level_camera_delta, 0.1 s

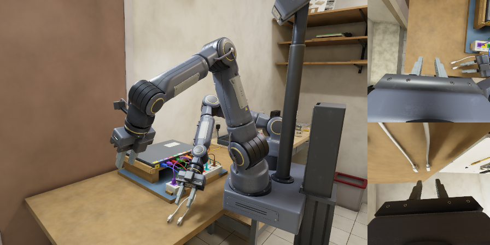R 8 476 792, -32 59 -74, 92 0 -39, 35. L -165 258 644, -34 88 32, 68 0 73, 31. Base. Camera 543, 0 21 98, 100 -2 0

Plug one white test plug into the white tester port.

R497520492500499500490 L500500500 B500500500
